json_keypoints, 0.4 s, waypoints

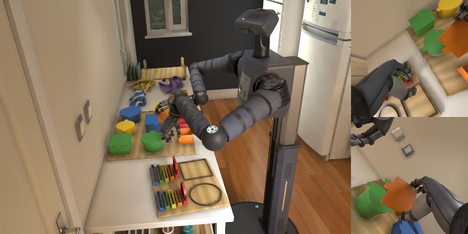R 503 -163 179, 67 -20 -72, 74 27 62, 84, tips 15 0 125, 21 99 125, 4 99 125, -13 92 122, -28 94 107. L 474 47 162, -34 -9 -94, -94 -1 34, 30, tips 15 -25 124, 24 -69 125, 7 -69 125, -10 -40 66, -21 -39 60. Base. Camera 563 1279 894, -7 -89 -45, -99 11 -5
{"right": {"points": [422.2, -139.0, 264.6, 464.3, -176.9, 146.8, 541.0, -148.6, 210.9], "thumb": [15.2, 0.1, 124.7], "index": [21.2, 98.6, 125.3], "middle": [4.4, 99.3, 125.4], "ring": [-12.9, 92.0, 121.8], "little": [-28.0, 94.0, 107.0]}, "left": {"points": [513.9, 57.4, 274.6, 450.2, 46.8, 170.4, 496.9, 47.1, 153.7], "thumb": [15.2, -24.6, 124.4], "index": [23.7, -69.4, 125.1], "middle": [6.6, -69.0, 125.2], "ring": [-9.6, -40.4, 65.8], "little": [-21.3, -38.7, 59.5]}, "base": [0.0, 0.0, 0.000]}

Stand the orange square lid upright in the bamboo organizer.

{"right": {"points": [422.3, -138.5, 264.9, 469.9, -174.4, 151.6, 535.6, -150.1, 206.5], "thumb": [17.4, 48.0, 117.7], "index": [19.4, 66.9, 125.8], "middle": [3.9, 82.0, 125.2], "ring": [-10.0, 90.8, 121.8]}, "left": {"points": [618.6, -33.5, 292.5, 518.1, -57.6, 226.8, 553.5, -65.5, 193.8], "thumb": [15.3, -24.4, 124.5], "index": [23.7, -69.5, 125.1], "middle": [6.5, -69.1, 125.2], "ring": [-9.7, -40.7, 65.5], "little": [-20.8, -38.8, 59.0]}}
